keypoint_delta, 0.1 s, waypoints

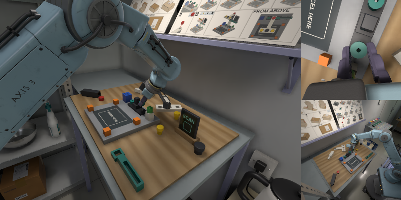R -24 300 571, -46 86 21, 41 0 91, 25. Camera 392, 2 44 90, 100 -5 0

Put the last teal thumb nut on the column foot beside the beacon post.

R499513501514501523493501478
